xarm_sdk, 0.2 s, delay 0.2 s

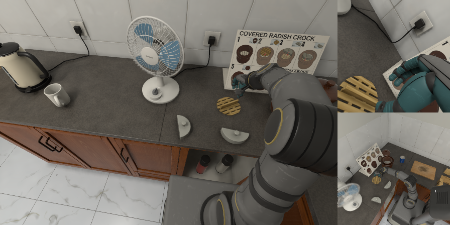R 534 -55 146, 8 -9 -99, 96 26 5, 39, tips 13 14 104, 18 66 105, 3 65 105. Base. Camera 12 169 643, 59 9 -80, 15 -99 0
arm.set_servo_cartesian([534.1, -55.4, 146.0, 176.8, 5.9, 104.8])
arm.set_gripper_position(414)
arm.move_thumb(13.1, 13.5, 104.0)
arm.move_index(17.7, 65.6, 105.2)
arm.move_middle(3.5, 65.1, 104.8)
base.move(0.0, 0.0, 0.0)

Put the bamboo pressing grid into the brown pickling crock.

arm.set_servo_cartesian([555.2, -45.8, 94.6, 179.3, 18.1, 118.9])
arm.set_gripper_position(418)
arm.move_thumb(13.2, 13.2, 104.0)
arm.move_index(17.7, 65.8, 105.2)
arm.move_middle(3.5, 65.3, 104.9)
base.move(-0.1, -0.1, 0.0)
